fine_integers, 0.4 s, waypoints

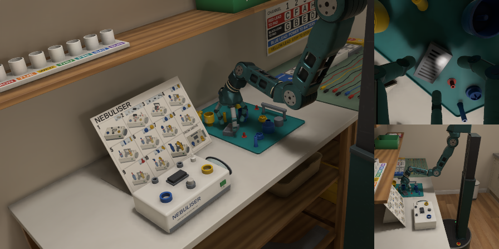R 542 53 50, -1 0 -100, -86 -52 1, 77, tips 0 -47 153, 40 23 153, -40 23 152. Base. Camera -641 886 827, 78 -41 -47, -52 -84 -13
54242,5335,4979,27335,-15425,-86,7717,0,-4724,15256,4043,2334,15252,-4047,2337,15227,0,0,0

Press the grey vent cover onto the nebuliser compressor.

54072,5440,3979,27334,-15580,13,7773,0,-4763,15255,4055,2321,15253,-4064,2327,15229,15,0,-11
